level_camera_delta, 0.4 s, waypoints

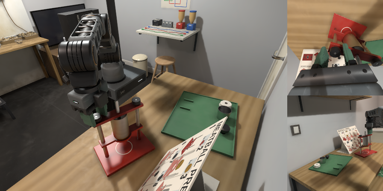R -156 329 362, -1 100 0, 46 1 89, 43. Base. Camera 545, -2 58 81, 100 4 0

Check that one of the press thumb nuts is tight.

R509438505499499500500 B500500500
